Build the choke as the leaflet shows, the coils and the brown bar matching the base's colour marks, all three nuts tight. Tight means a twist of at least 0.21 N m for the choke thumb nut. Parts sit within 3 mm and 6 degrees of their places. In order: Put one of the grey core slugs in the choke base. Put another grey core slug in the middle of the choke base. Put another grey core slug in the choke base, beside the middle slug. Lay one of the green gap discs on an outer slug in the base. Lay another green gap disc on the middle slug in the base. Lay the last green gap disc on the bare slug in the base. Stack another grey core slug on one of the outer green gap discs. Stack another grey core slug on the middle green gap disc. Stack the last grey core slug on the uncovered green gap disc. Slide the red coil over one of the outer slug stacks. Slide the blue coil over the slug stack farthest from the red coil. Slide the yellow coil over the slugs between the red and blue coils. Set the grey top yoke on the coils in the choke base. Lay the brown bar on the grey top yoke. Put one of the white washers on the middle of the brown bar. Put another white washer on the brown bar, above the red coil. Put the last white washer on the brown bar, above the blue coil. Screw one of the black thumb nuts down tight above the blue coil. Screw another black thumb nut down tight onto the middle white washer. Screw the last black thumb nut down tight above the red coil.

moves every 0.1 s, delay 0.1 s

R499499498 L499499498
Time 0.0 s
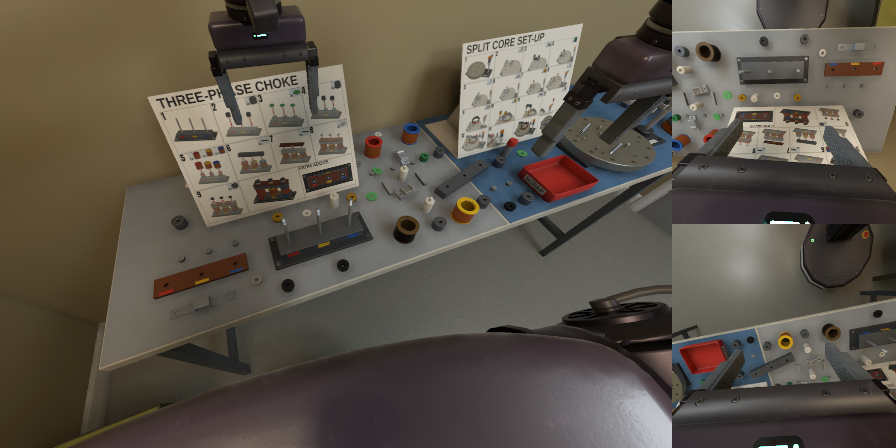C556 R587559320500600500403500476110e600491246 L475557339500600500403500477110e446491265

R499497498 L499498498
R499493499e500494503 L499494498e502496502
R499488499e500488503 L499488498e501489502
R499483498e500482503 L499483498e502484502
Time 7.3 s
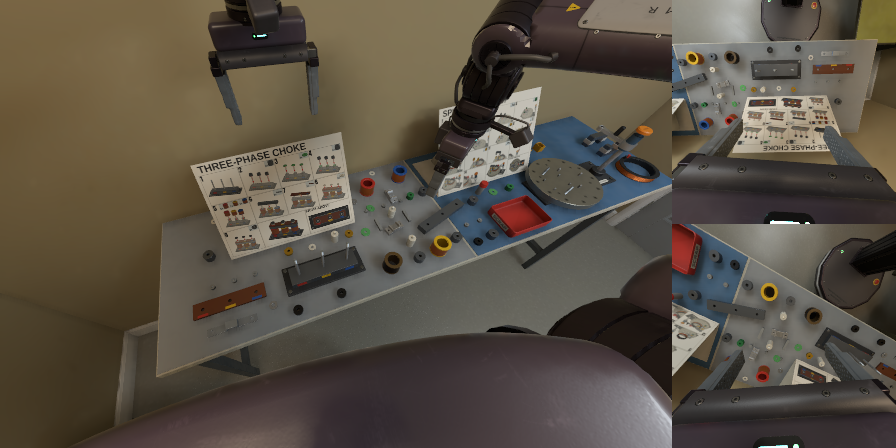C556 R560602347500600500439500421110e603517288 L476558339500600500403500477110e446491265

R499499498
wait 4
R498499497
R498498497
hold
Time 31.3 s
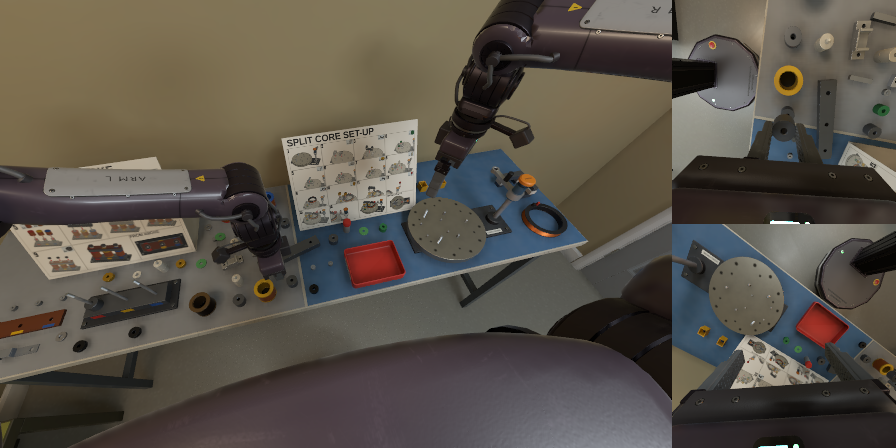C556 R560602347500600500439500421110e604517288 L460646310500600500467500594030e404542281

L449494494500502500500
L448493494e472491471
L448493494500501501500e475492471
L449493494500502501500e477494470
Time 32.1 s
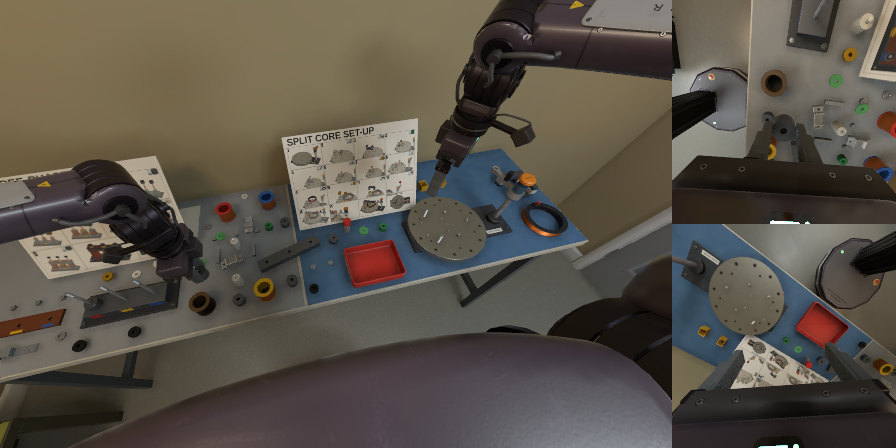C556 R560601347500600500439500421110e604517288 L417640307500600500471500596030e378536253

L449493494500501500500e487509473
L449493494500501500500e490506476
L449494494500502501500e494501482
L449493494
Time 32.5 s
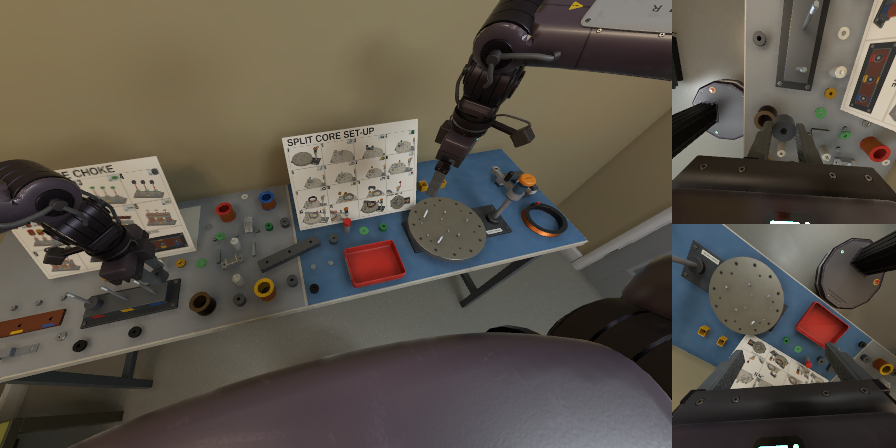C556 R560601347500600500439500421110e604517288 L392637304501600500474500597030e373539240

L450493494500501501500
L450493495500501500500
L452493494500502500500
L462494495
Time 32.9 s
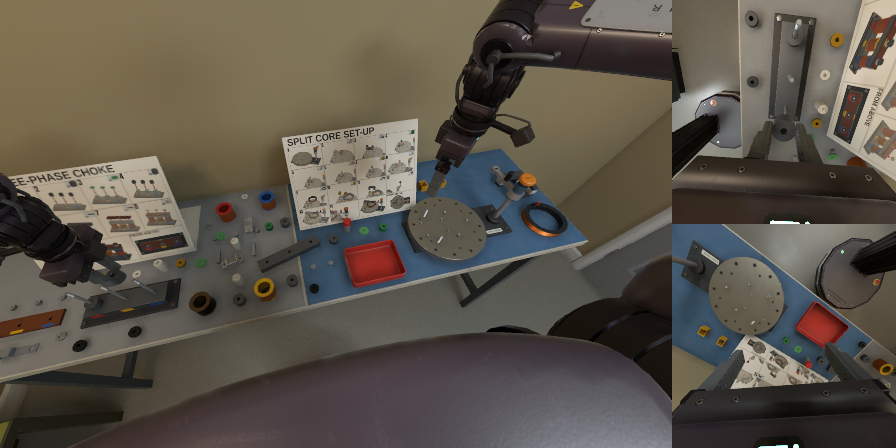C556 R560601347500600500439500421110e604517288 L372635303501600500476500597030e371539233

L474495497
L488497498
hold
hold
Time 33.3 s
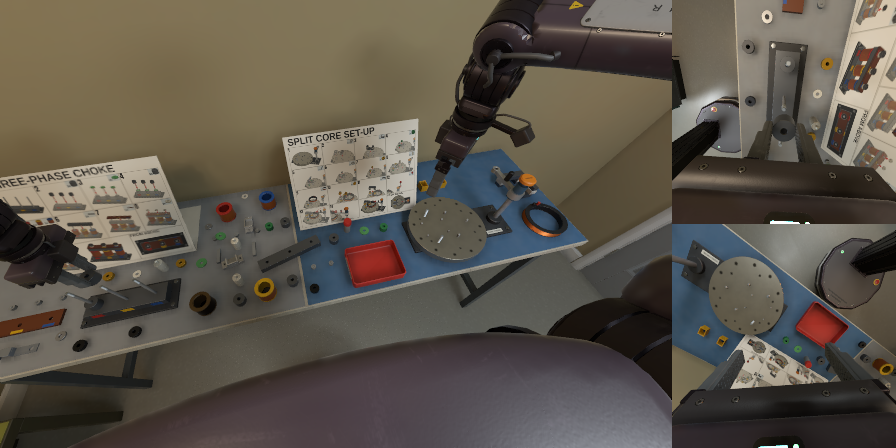C556 R560601347500600500439500421110e605517288 L359633302501600500477500597030e371540232

L501498499
L500499499
L498504498
L495509497
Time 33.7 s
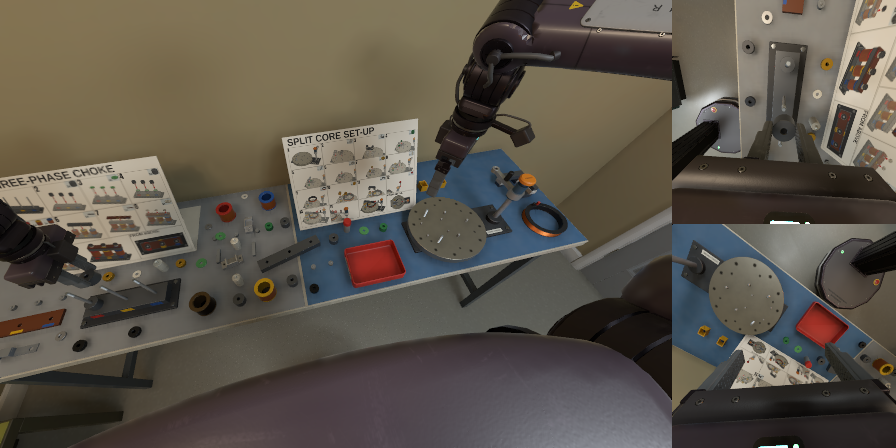C556 R560601347500600500439500421110e604517288 L359634302500600500477500597030e371540232

L495512497
L496514498
L498511498
L500507499
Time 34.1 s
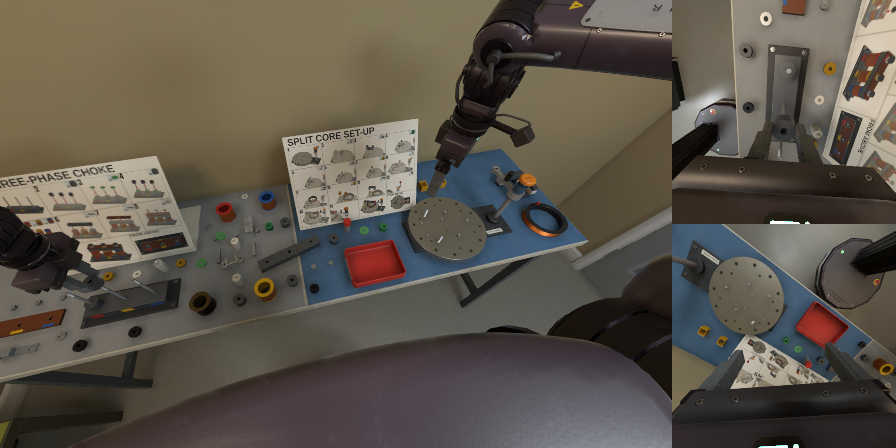C556 R560601347500600500439500421110e604517288 L357639301500600500477500597030e371541233

L501505499
L501507499
L501515499e500510505
L501524499e500515507
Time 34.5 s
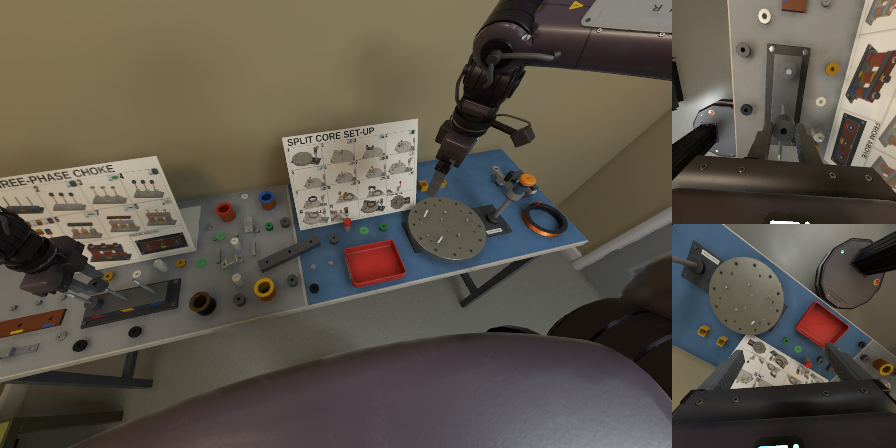C556 R560601347500600500439500421110e604517288 L356644301500600500477500597030e371543234

L501533499
L500537499
L501533499
L501525499
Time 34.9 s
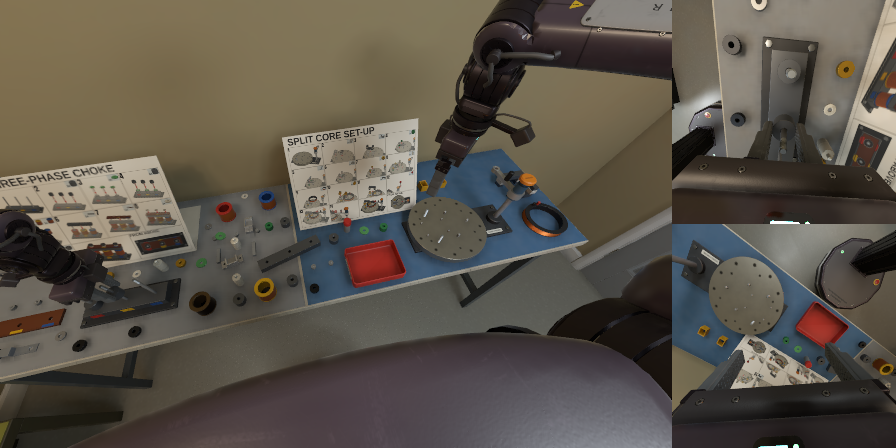C556 R560601347500600500439500421110e604517288 L356659301501600500477501597030e372549238

L501514499
L501506499500500500510
hold
hold
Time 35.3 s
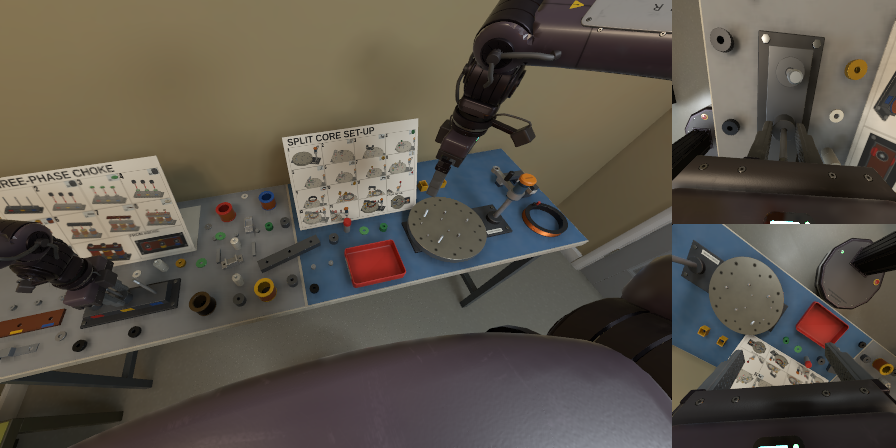C556 R560601347500600500439500421110e604517288 L356665301501600500477500597030e372553241

L501499499
hold
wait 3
L502499499
L503499499
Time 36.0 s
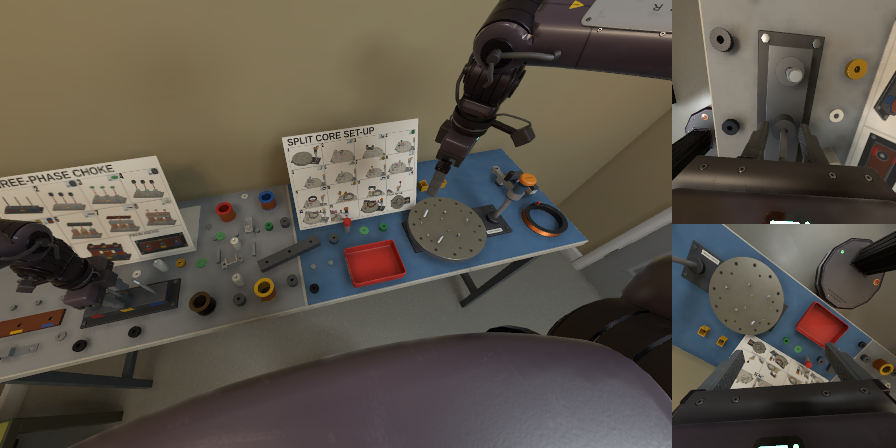C556 R560601347500600500439500421110e604517288 L356665301500600500477500597040e372553241

hold
hold
L501487499
L501473498
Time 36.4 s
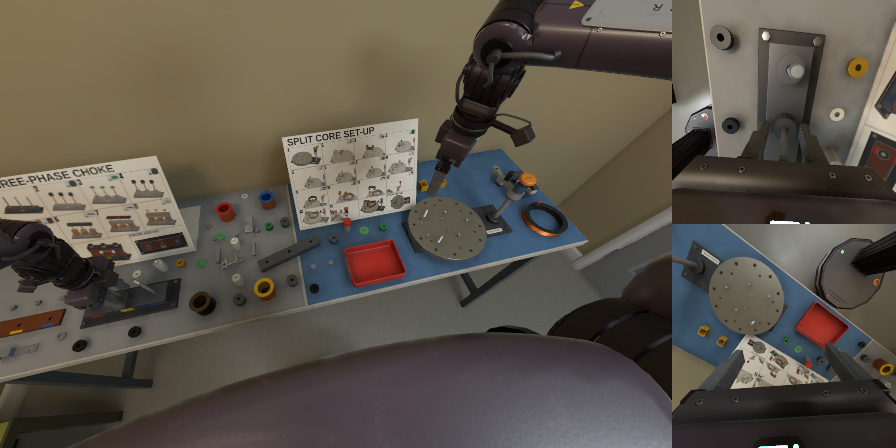C556 R560601347500600500439500421110e604517288 L357665301501600500477500597040e372553241

L500460499
L501452499501500501503e497482487
L507452499e499482491
L514458500500501500500e499488493
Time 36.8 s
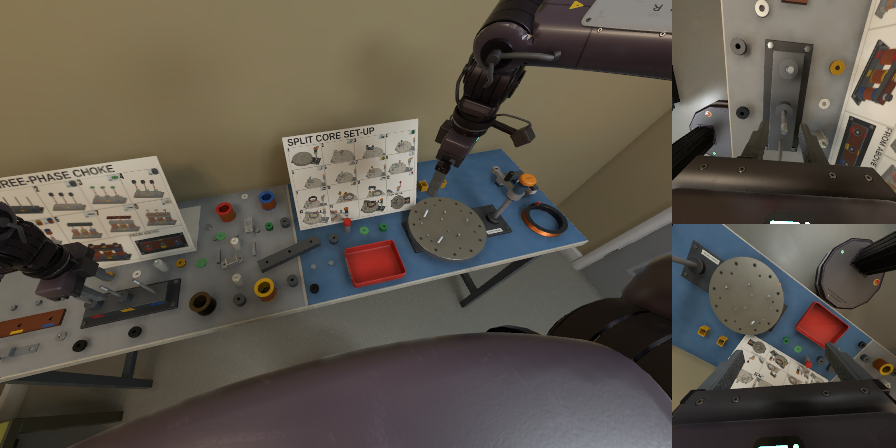C556 R560601347500600500439500421110e605517288 L357647301500600501477499597040e371547234

L529476503e501495502
L543493505499501500500e502496508
L550502506499502500500
L552506506
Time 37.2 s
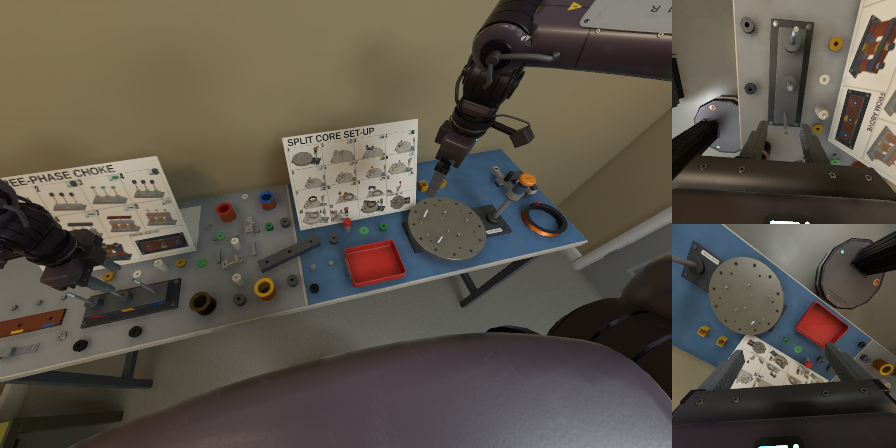C556 R560601347500600500439500421110e604517288 L372638303499600500479500598043e370543232

L552508506500501499500
L552509505500502499500
L552509505500502500500
L551510505500502500500e511501530
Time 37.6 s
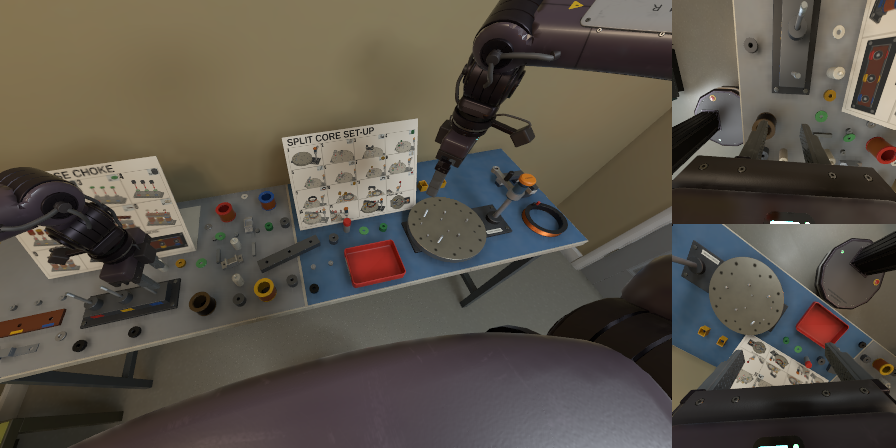C556 R560601347500600500439500421110e604517288 L392641305500600500481500598043e372544240

L551510506e514501533
L551510506500501500500e515504533
L551511506501502499500e518507533
L551511506e520508533
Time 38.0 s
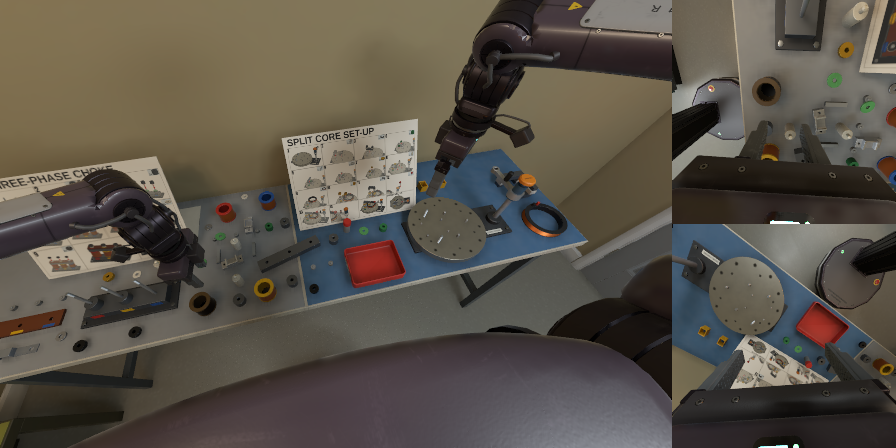C556 R560602347500600500439500421110e604517288 L418647308500600500484500599043e377545253

L550510505500502500500e523509534
L550510505e528510535
L550511505500501500500e531511534
L550510506500502500500e534511532
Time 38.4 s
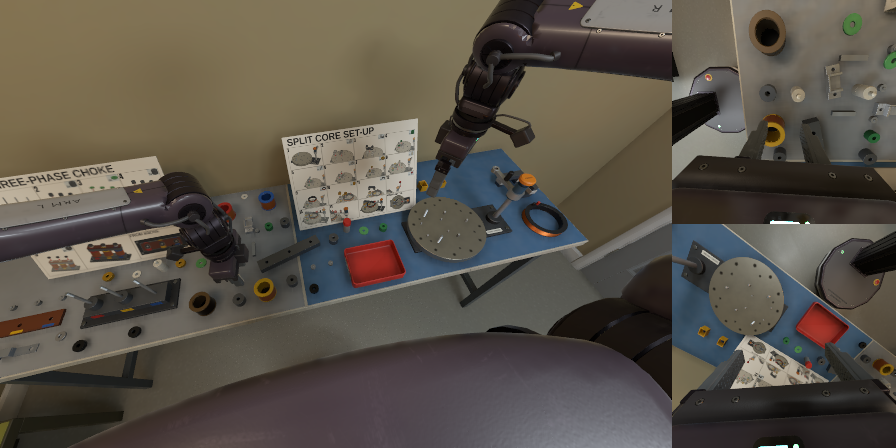C556 R560601347500600500439500421110e604517288 L440652311500600500486500599043e388549268

L550510506e534512528
L548510505501501499500e537512526
L538509503
L525506502500501500500
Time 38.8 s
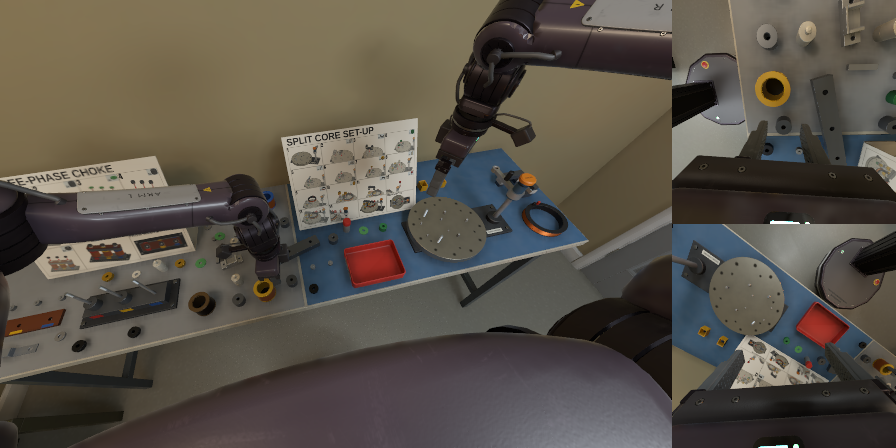C556 R560601347500600500439500421110e604517287 L462657314500600500488500599043e403554280

L512503500500501500500
hold
hold
hold
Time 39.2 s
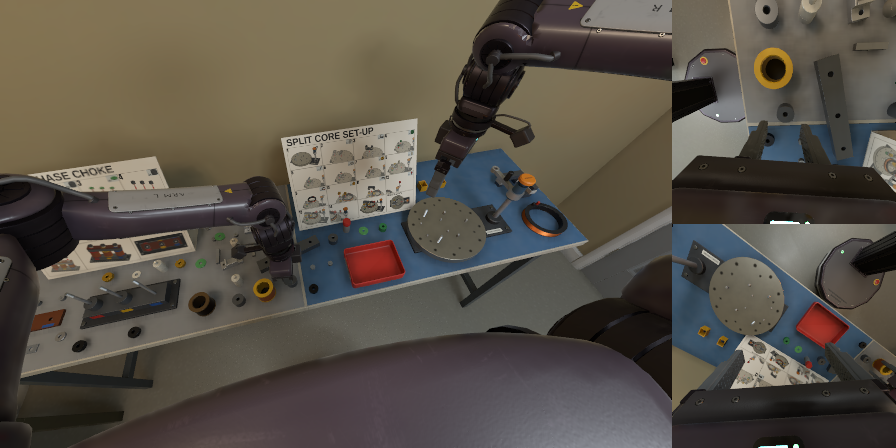C556 R560601347500600500439500421110e604517288 L467658314500600500489500599043e409556283

hold
hold
L499500500
L498500500
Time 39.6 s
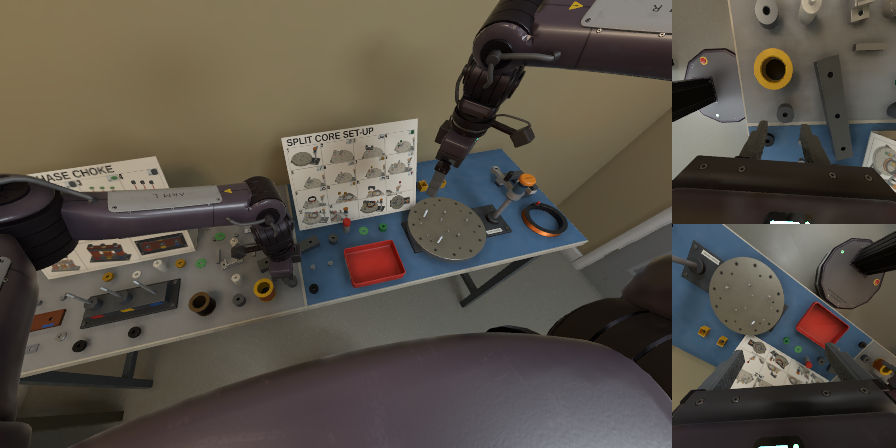C556 R560601347500600500439500421110e604517288 L467658314500600500489500599043e409556283

hold
hold
hold
hold
L499509499
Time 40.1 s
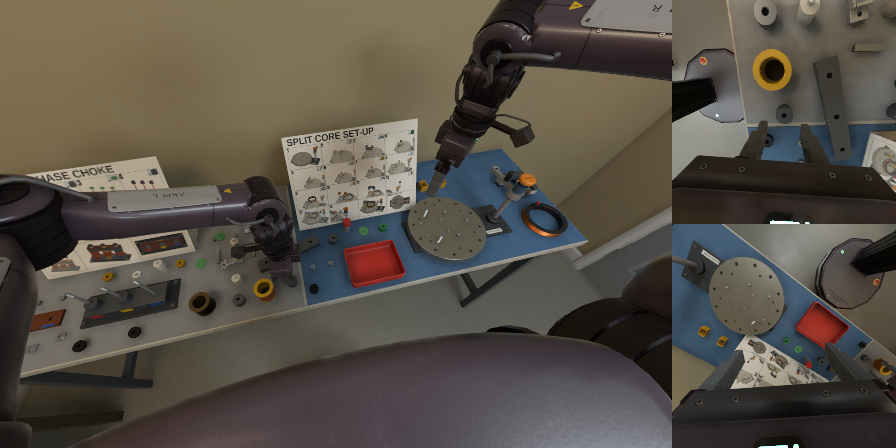C556 R560601347500600500439500421110e604517288 L467659315500600500489500599043e409556283

L500519500
L500527500
L500530499
L500523498
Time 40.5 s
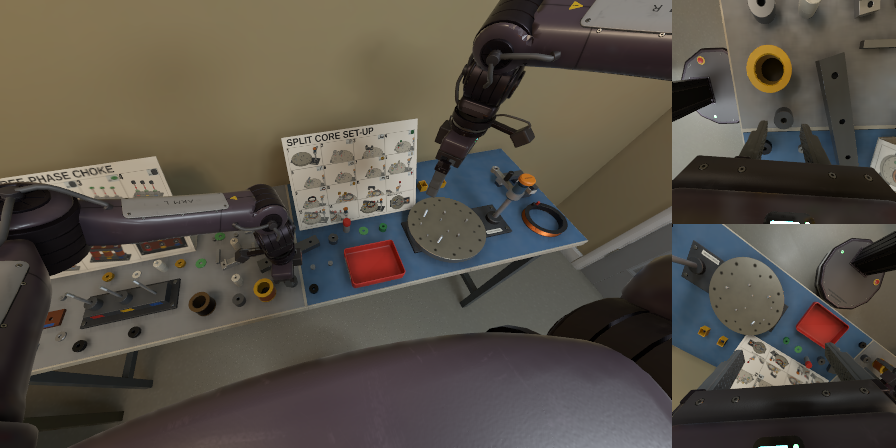C556 R560601347500600500439500421110e604517288 L467666315500600500489500599043e410560284

L500512499
L499505499
hold
hold
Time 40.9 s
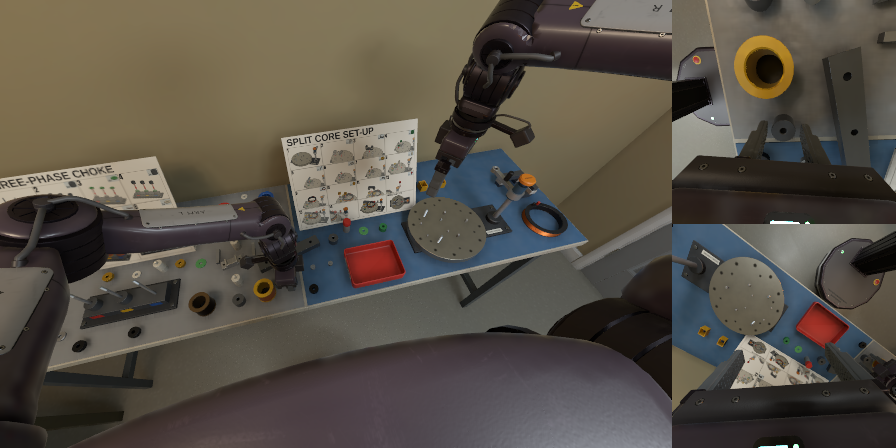C556 R560601347500600500439500421110e604517287 L467673315500600500489500599043e412565284

hold
L500499499500500499477
hold
hold
hold
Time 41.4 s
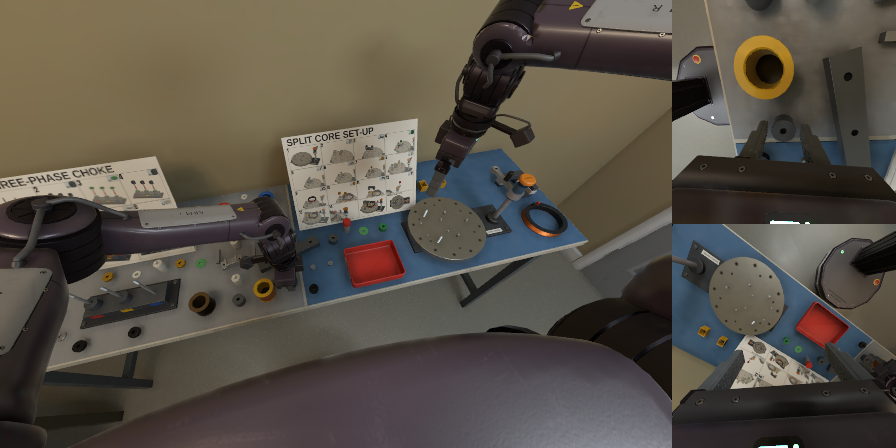C556 R560601347500600500439500421110e604517288 L467673315500600500489500599043e412565284

hold
hold
hold
hold
L499493499
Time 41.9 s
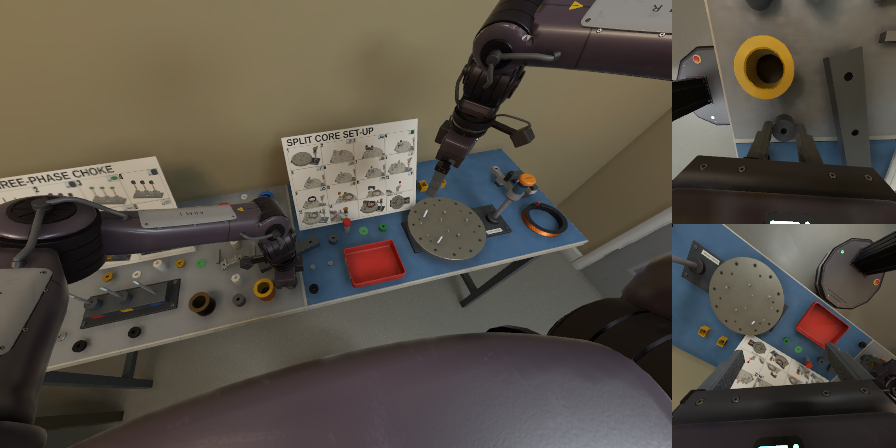C556 R560601347500600500439500421110e604517288 L467673315500600500489500599031e412565284

L499483499
L499469499e495482501
L498456498e493473501
L492454497
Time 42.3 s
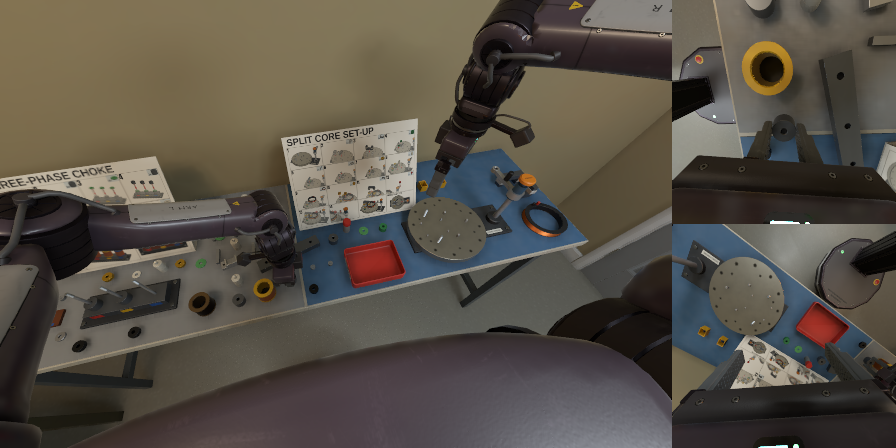C556 R560602347500600500439500421110e604517287 L467666315501600500489500599031e410560283

L479460496500499500500
L466470495
L455481494500498500500
L450488494
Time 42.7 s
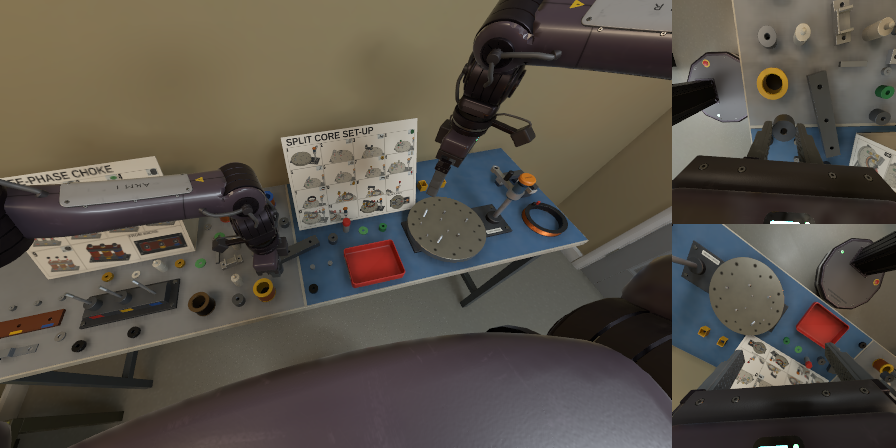C556 R560601347499600500439500421110e603517287 L460650314500600501488499599031e400550278

L449491494500498500500
L450491493e474491472
L451490493500498500500e476490471
L451490493e478493470
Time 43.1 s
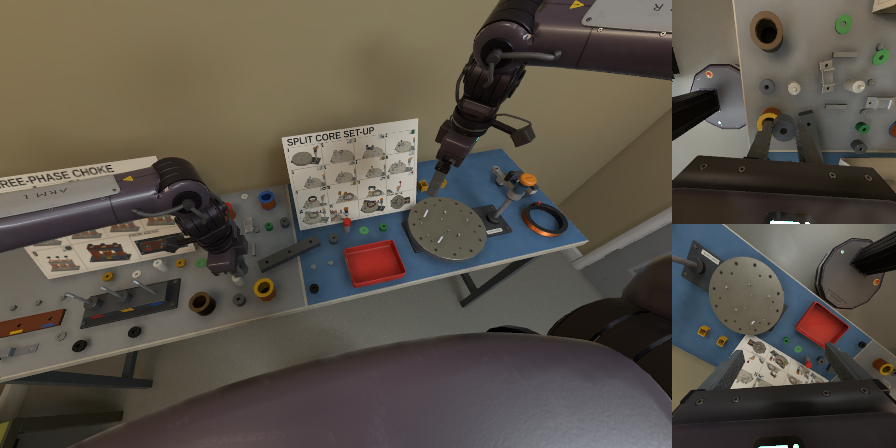C556 R560601347500600500439500421110e604516288 L439645312501600500485500599031e386546265

L450490493500498501500e483495473
L449491493500498501500e485496473
L449490494500498500500e486497472
L450490493500498500500e489498475
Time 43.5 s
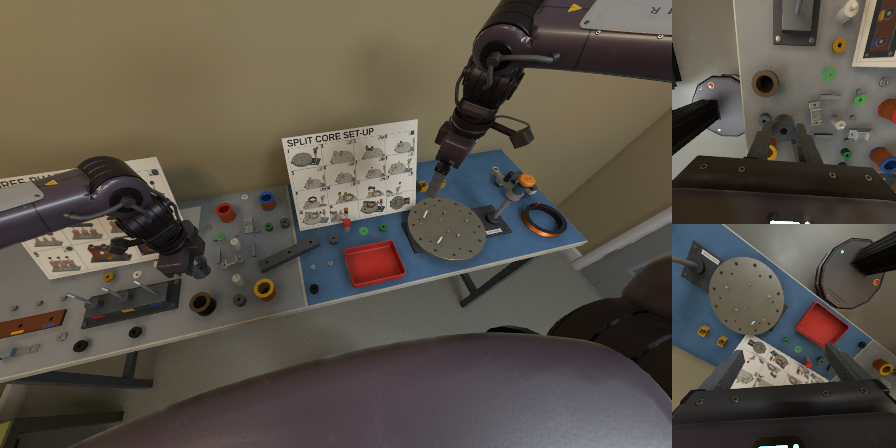C556 R560602347500600500439500421110e604517288 L414641310500600500482500598031e377544251

L451490493500498500500e492497479
L451490494500498500500
L451490494500498501500
L458492494
